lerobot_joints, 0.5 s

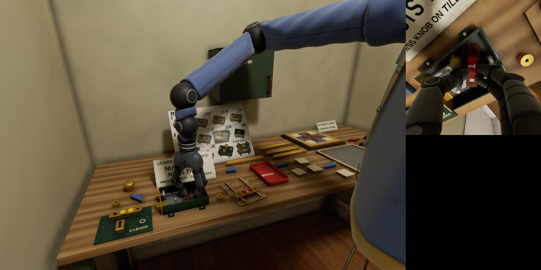R joints 92 19 -117 108 -62 -6 -24, 648 15 30, 1 5 -100, -93 -36 -3, 16, tips 0 -20 176, 15 18 178, -15 18 178. Torso joints 723. Base. Camera 160 427 484, 66 -68 -34, -73 -68 -5
{"j1.pos": 92.4, "j2.pos": 18.9, "j3.pos": -116.6, "j4.pos": 108.0, "j5.pos": -61.8, "j6.pos": -6.2, "j7.pos": -24.1, "grip.pos": 10, "thumb_x.pos": 0.0, "thumb_y.pos": -19.8, "thumb_z.pos": 176.2, "index_x.pos": 15.2, "index_y.pos": 18.0, "index_z.pos": 177.7, "middle_x.pos": -15.2, "middle_y.pos": 18.4, "middle_z.pos": 177.7, "t1.pos": 722.9, "forward.pos": 0.0, "left.pos": 0.0, "turn_left.pos": 0.0}

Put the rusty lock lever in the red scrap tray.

{"j1.pos": 92.5, "j2.pos": 19.0, "j3.pos": -116.5, "j4.pos": 108.2, "j5.pos": -61.8, "j6.pos": -6.3, "j7.pos": -24.0, "grip.pos": 4, "thumb_x.pos": 0.0, "thumb_y.pos": -15.6, "thumb_z.pos": 176.1, "index_x.pos": 15.2, "index_y.pos": 14.7, "index_z.pos": 177.9, "middle_x.pos": -15.2, "middle_y.pos": 12.4, "middle_z.pos": 178.3, "t1.pos": 722.7, "forward.pos": 0.0, "left.pos": 0.0, "turn_left.pos": 0.0}
